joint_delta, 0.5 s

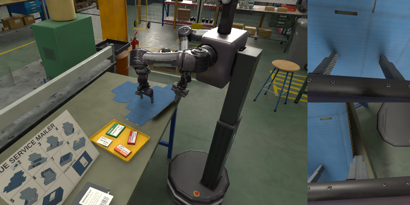R joints 88 -9 -118 113 -72 -25 122, 267 49 925, 25 2 -97, -97 -2 -25, 0. L joints 88 32 -125 90 -42 6 59, 473 121 877, 1 -24 -97, 100 2 0, 90. Torso joints 840. Base. Camera -308 1118 1742, 48 -66 -58, -80 -60 3

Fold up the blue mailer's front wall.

R535655461481700482257500 L493500496502507493497501 T495 B500500500
